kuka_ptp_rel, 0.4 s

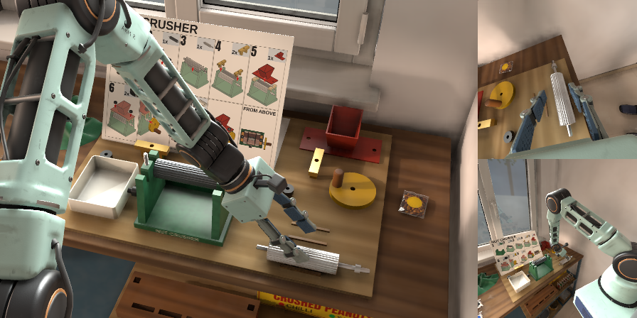R joints -28 58 -23 109 -62 23 -28, 537 -95 86, 24 -59 -77, -96 -27 -9, 56. Torso joints 449. Base. Camera -100 -344 948, 61 37 -70, 52 -85 0

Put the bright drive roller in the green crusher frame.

PTP_REL {A1 0.04, A2 0.37, A3 -0.02, A4 -0.25, A5 -0.02, A6 -0.12, A7 0.12}
